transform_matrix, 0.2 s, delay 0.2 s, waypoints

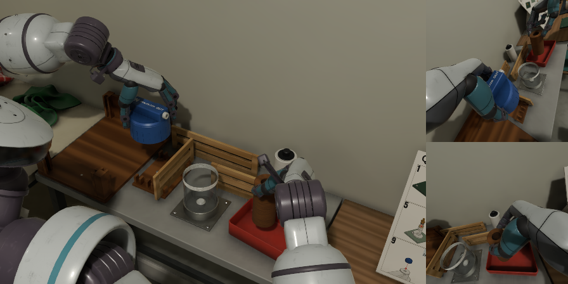R 533 -398 178, 31 63 -71, 90 -44 0, 29, tips 21 25 153, 21 93 155, 9 55 79. L 597 -59 230, 0 0 -100, -66 75 0, 93, tips 22 -3 154, 30 -119 155, 6 -115 155. Camera -311 -594 983, 73 29 -62, 37 -93 0
right matrix: 0.310 0.899 0.309 0.533 0.638 -0.437 0.634 -0.398 0.705 0.000 -0.709 0.178; gripper: 0.029; thumb: 0.021 0.025 0.153; index: 0.021 0.093 0.155; middle: 0.009 0.055 0.079
left matrix: -0.752 -0.659 0.004 0.597 -0.659 0.752 -0.003 -0.059 -0.001 -0.004 -1.000 0.230; gripper: 0.093; thumb: 0.022 -0.003 0.154; index: 0.030 -0.119 0.155; middle: 0.006 -0.115 0.155

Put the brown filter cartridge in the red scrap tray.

right matrix: 0.311 0.899 0.307 0.531 0.640 -0.437 0.632 -0.397 0.703 0.000 -0.711 0.141; gripper: 0.014; thumb: 0.023 0.044 0.149; index: 0.024 0.074 0.151
left matrix: -0.750 -0.662 0.011 0.596 -0.662 0.750 -0.004 -0.059 -0.006 -0.010 -1.000 0.230; gripper: 0.079; thumb: 0.025 -0.041 0.151; index: 0.029 -0.103 0.158; middle: 0.006 -0.102 0.153
